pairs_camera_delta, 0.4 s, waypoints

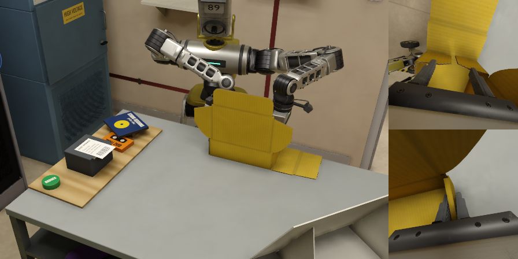R 72 36 1603, -21 98 6, -92 -22 33, 13. L 295 33 1542, -1 86 51, -39 47 -79, 73. Camera 933, 1 -84 -54

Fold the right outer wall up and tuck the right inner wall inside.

R: position x=-1 y=+19 z=+10 rotation rx=+1.1 ry=+0.3 rz=-0.4 grip=-4 | L: position x=+0 y=+13 z=+7 rotation rx=+0.6 ry=+0.0 rz=+0.1 grip=+1
